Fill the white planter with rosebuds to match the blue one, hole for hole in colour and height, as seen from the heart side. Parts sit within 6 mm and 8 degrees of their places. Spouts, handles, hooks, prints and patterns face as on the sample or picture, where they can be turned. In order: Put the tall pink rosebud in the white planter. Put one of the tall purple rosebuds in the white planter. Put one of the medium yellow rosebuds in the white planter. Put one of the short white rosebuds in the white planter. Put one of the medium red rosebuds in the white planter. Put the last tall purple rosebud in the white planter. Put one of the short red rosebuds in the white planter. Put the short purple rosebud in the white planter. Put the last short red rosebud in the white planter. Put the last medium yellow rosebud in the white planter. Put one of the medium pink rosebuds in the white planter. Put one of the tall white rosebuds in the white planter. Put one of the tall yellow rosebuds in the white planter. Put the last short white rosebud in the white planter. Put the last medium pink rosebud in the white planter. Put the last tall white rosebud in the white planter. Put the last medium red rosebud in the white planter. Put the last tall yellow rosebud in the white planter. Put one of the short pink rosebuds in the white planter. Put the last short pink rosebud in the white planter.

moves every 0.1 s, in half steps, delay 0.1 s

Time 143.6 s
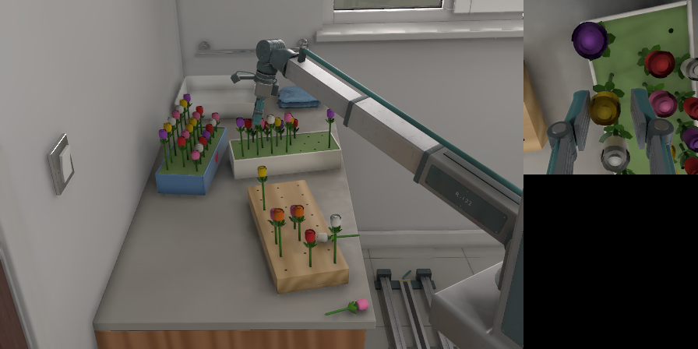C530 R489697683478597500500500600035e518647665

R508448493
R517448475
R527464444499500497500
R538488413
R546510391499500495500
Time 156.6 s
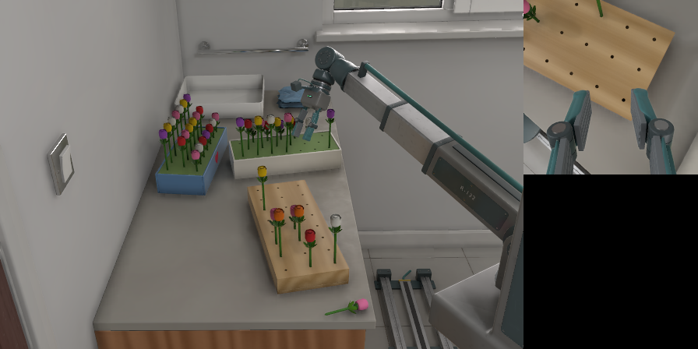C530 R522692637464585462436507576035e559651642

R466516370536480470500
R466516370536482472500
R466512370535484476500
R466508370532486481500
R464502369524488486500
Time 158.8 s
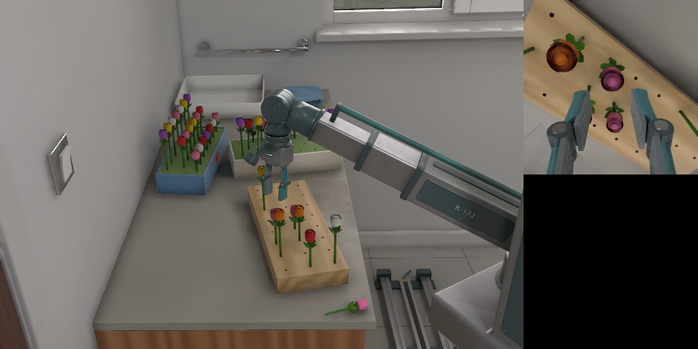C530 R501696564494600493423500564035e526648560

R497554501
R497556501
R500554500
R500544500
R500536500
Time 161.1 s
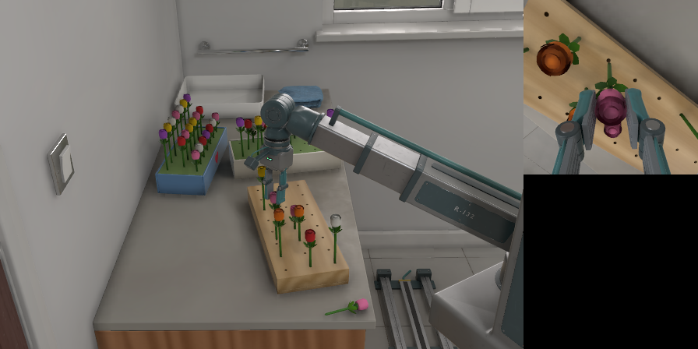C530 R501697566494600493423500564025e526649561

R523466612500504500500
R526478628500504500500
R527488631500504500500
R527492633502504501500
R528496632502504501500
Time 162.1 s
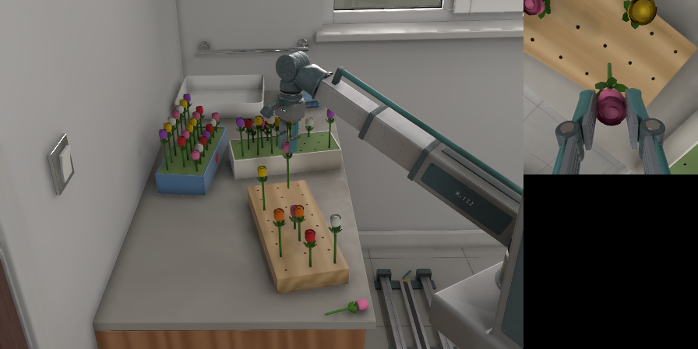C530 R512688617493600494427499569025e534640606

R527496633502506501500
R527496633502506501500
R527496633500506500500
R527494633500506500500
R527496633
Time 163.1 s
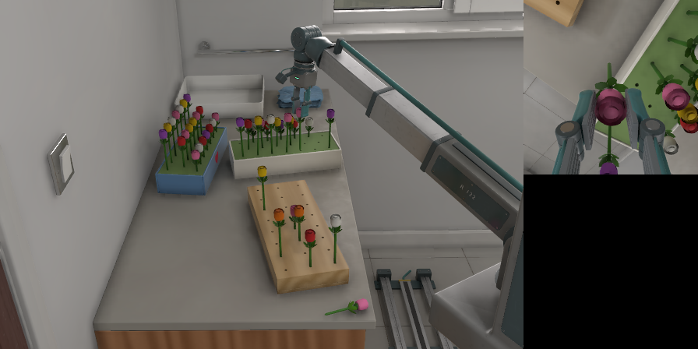C530 R524686673492600495433498574025e543637657

R526510628502504501500
R526522616
R519530592
R511536557500502500500
R506530526
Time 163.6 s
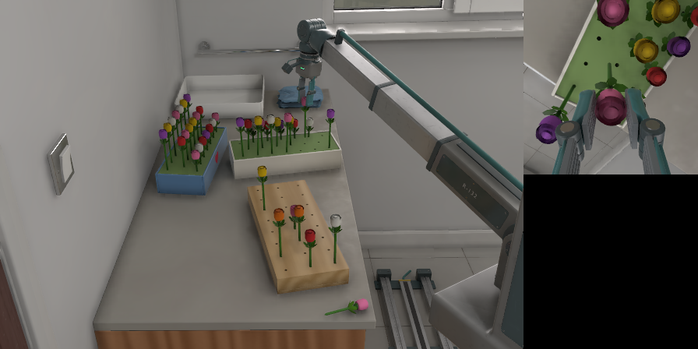C530 R530689699492600496435498576025e547639681

hold
hold
hold
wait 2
R495508497
R491514495
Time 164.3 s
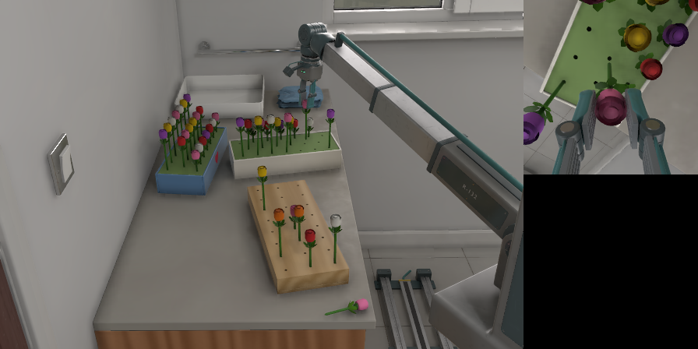C530 R531693703492600496436498577025e548643684

R491522495501500498500
R495524497
R498532499
R500538500
R500542500
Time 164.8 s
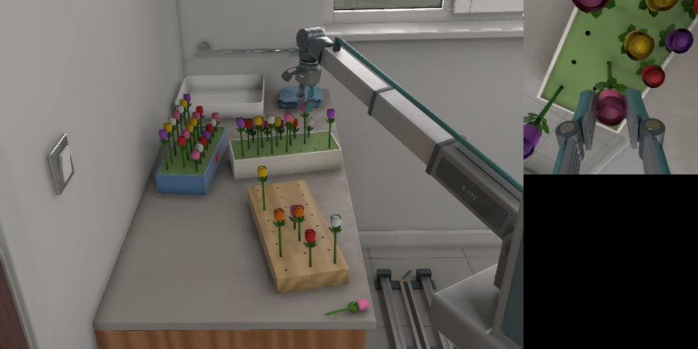C530 R530697702492600496436498577025e546646683

R500540500
R500534500
R500528500
R500518500
hold
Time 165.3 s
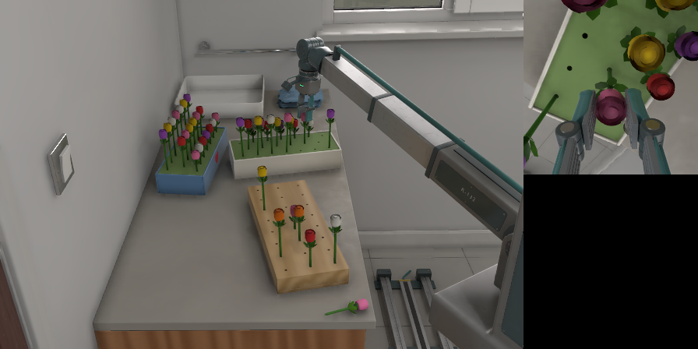C530 R530705702492600496436498577025e546654683

hold
hold
R500502500500500500510
hold
hold
hold
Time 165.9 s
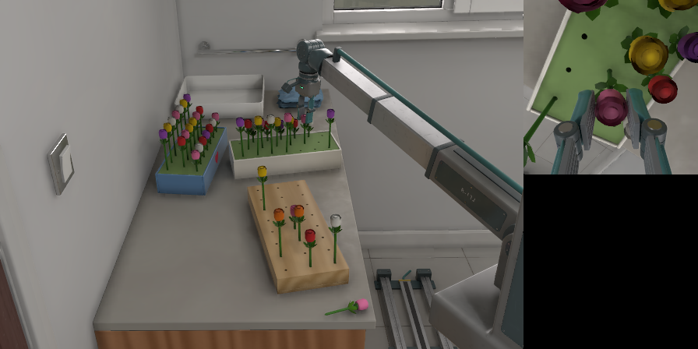C530 R530706702492600496436498577031e546655683

hold
hold
R500492500
R500478500
R501454494
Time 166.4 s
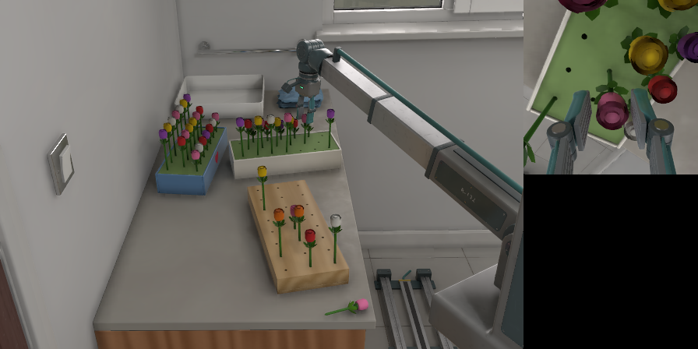C530 R530705702492600496436498577035e546654683

R501430482
R500422456
R497430420
R497452388500502500500
R498470367501502503500
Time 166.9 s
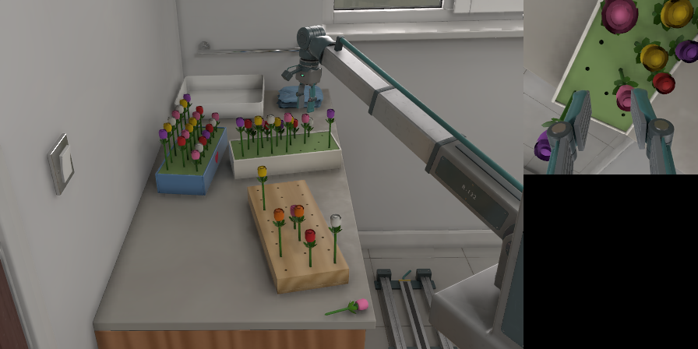C530 R530692693492600496436498577035e547643677

R500486359499504502500
R501496358498504503500
R503500359499504502500
R505502358498504503500
R509500360498504503500
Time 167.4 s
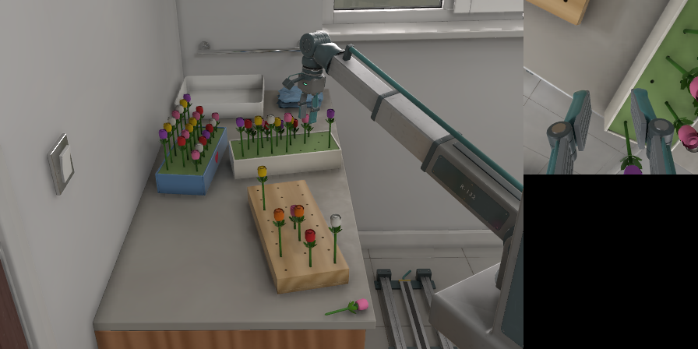C530 R529689664490599497438497578035e548641649

R510500358498506503500
R512502359498506503500
R512502359498506503500
R514500358496506502500
R514498358495506504500
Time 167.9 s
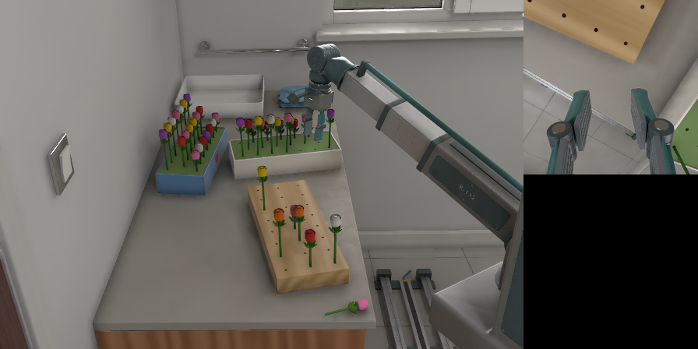C530 R531690633488599496441496581035e553642621

R514500358495506504500
R513498360495506504500
R514498358496506502500
R513498360495506501500
R514498358494504503500
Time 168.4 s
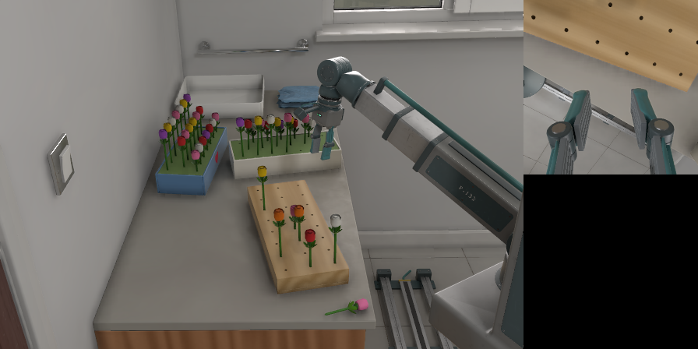C530 R534689603485599495445496584035e559643594

R512498359494504503500
R513498357495504504500
R510496358495506504500
R512498359
R509498360495504504500
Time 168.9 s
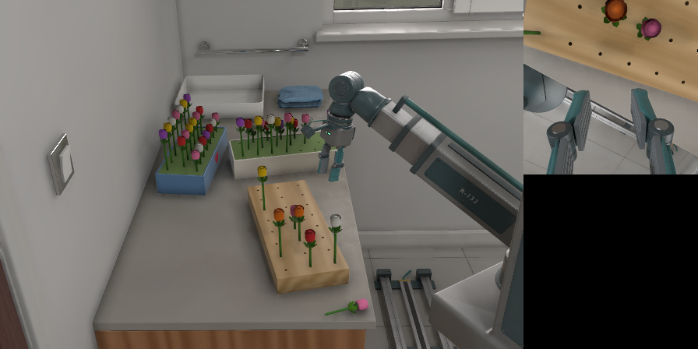C530 R536689573482598492448497586035e564644568

R510502363495504504500
R508506369
R506512393496502500500
R503520426497500498500
R501520462498500496500
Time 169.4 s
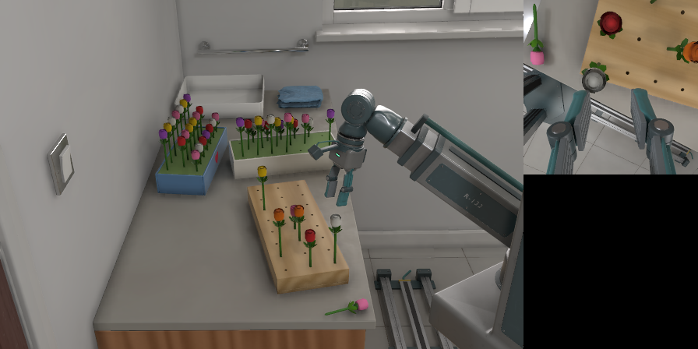C530 R538690546481598491451498587035e569647544

R500514484
hold
hold
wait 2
R499512502
R497526501
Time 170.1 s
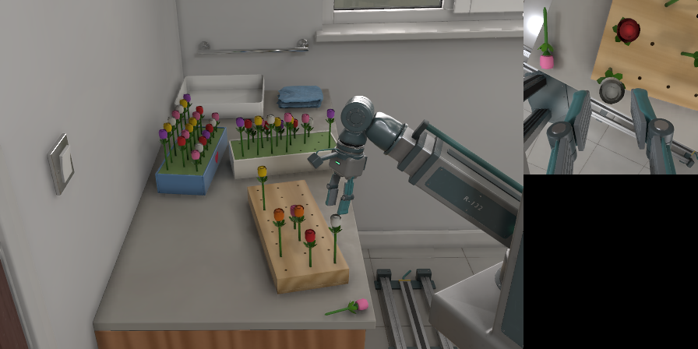C530 R538692542482598490450500587035e569649540

R497540501
R498544499
R500542500
R500534500
R500522500
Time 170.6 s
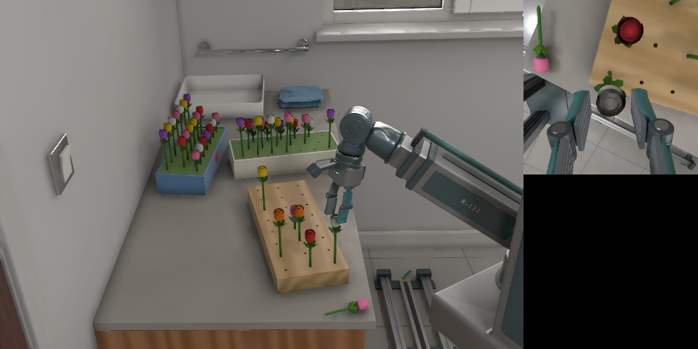C530 R538699542482598490450500587035e569655540

R500512500
hold
hold
R500500500500498500488
hold
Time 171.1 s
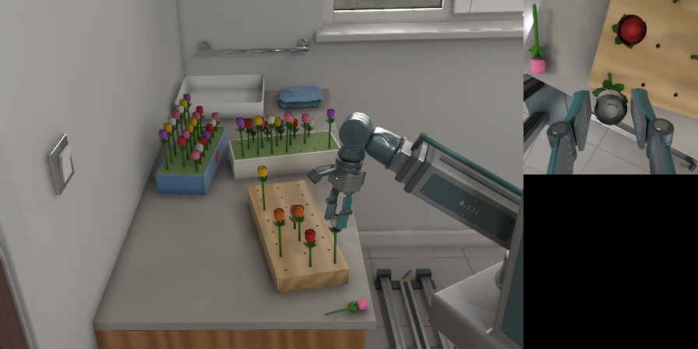C530 R538702542482598490450500587035e569657540

hold
hold
R500498500
R500486500500500500497
R500468500
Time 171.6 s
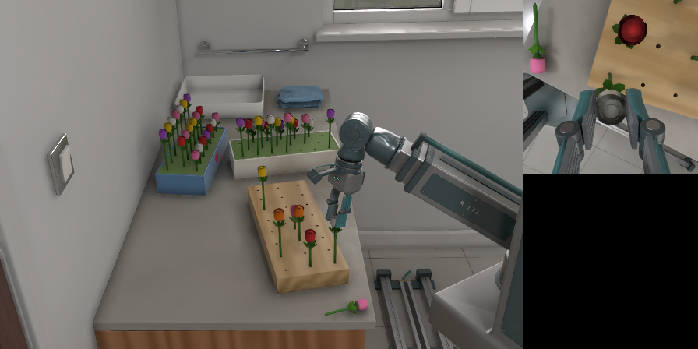C530 R538702542482598490450500586025e569657540

R500440500499502502500
R498420503500502504500
R498418520502502508500
R496430544504502509500
R494452579
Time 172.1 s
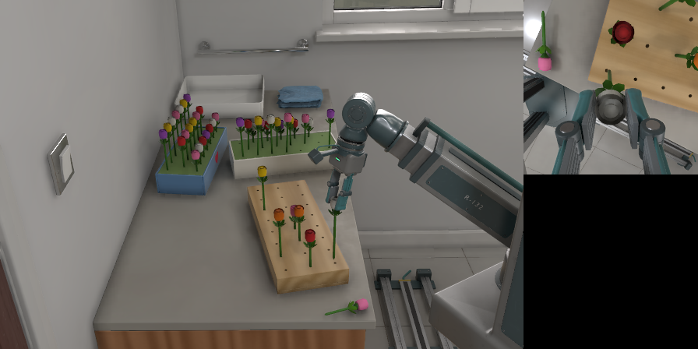C530 R537688544479597491451498587025e569647541

R492470611
R490484630501500498500
R489492639
R491498640502500497500
R491500640500500496500
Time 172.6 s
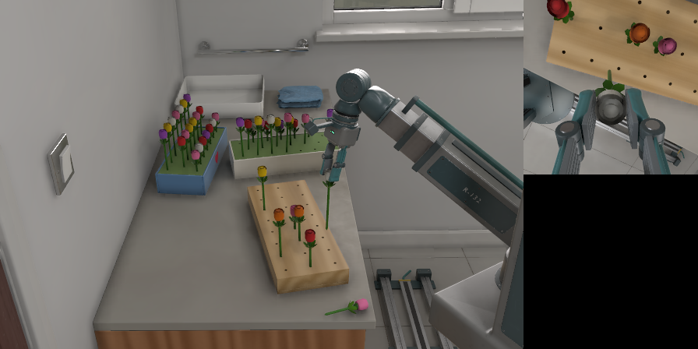C530 R536683568478597491451497587025e567641559

R491502640500498496500
R491500640500498496500
R489500639500500496500
R489500639500500496500
R488500641
